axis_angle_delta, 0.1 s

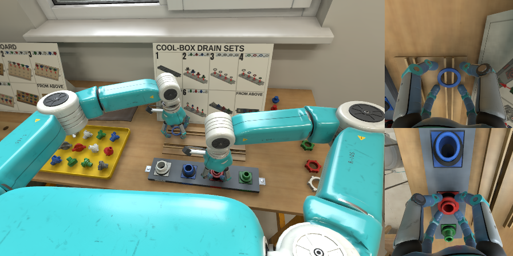R 329 -152 39, 2 1 -100, 65 -76 1, 35, tips 0 -25 123, 24 0 123, 0 23 123, -24 0 123. L 505 2 20, 0 0 -100, 76 64 0, 57, tips 0 35 123, 35 0 123, 0 -35 123, -35 0 123. Base. Camera 33 -142 630, 62 11 -78, 8 -99 -8

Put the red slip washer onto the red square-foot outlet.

right position: 0.1 0.0 -0.8; rotation: 0.66 -0.66 -0.35 0.1; gripper: 2.1; thumb: 0.0 0.4 -0.2; index: -0.7 -0.1 -0.3; middle: 0.0 -0.6 -0.2; ring: 0.8 -0.1 -0.3
left position: 0.0 0.0 0.0; gripper: 5.7; thumb: 0.0 0.0 0.0; index: 0.0 0.0 0.0; middle: 0.0 0.0 0.0; ring: 0.0 0.0 0.0
base: 0.0 0.0 0.0
